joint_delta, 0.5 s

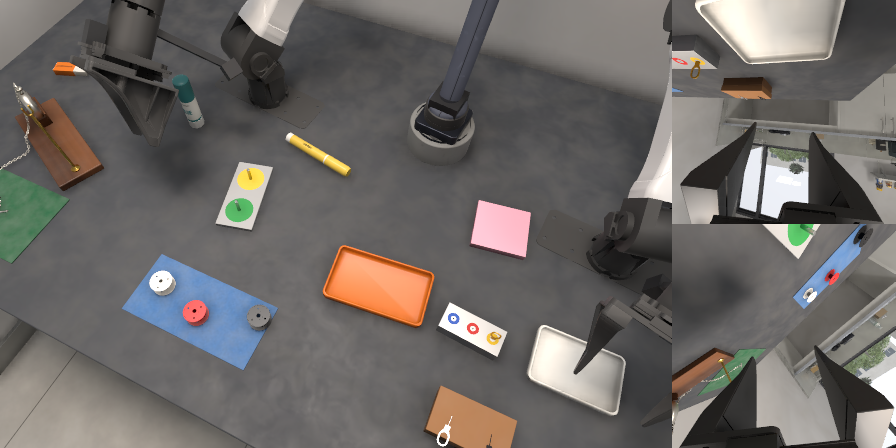R joints -23 -46 146 33 65 14, 291 -311 919, 77 12 -62, 23 86 46, 75. L joints -16 -56 154 28 68 -21, 283 315 901, 82 -14 -55, 22 97 8, 68. Camera 502 131 1385, -42 -28 -86, -54 84 -1

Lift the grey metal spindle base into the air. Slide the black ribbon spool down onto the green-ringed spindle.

R606558438586552480500 L692591469450558532488
